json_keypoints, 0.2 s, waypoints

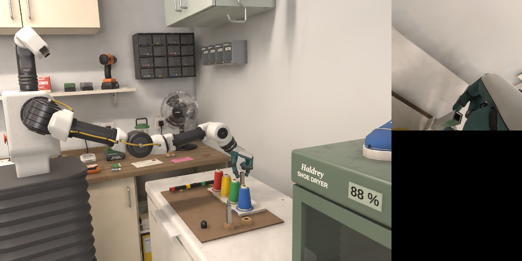R 722 -337 107, 2 0 -100, 99 -16 2, 13, tips 15 27 124, 15 67 126, 6 44 74, -10 40 66, -22 39 59. Base. Camera -88 -1364 545, 49 85 -19, 86 -51 -4
{"arm": {"points": [720.1, -336.5, 226.7, 705.7, -334.2, 106.4, 738.8, -339.6, 107.0], "thumb": [15.1, 27.0, 124.4], "index": [14.9, 67.5, 125.8], "middle": [6.2, 43.5, 74.0], "ring": [-9.7, 40.0, 65.9], "little": [-21.7, 38.7, 59.3]}, "base": [0.0, 0.0, 0.000]}

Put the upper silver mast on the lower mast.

{"arm": {"points": [719.9, -336.5, 236.5, 704.4, -334.1, 116.2, 739.7, -339.8, 116.8], "thumb": [15.1, 24.0, 124.4], "index": [14.8, 69.5, 125.8], "middle": [6.3, 43.9, 73.7], "ring": [-9.8, 40.1, 65.7], "little": [-21.5, 38.7, 59.3]}, "base": [0.0, -0.1, 0.000]}
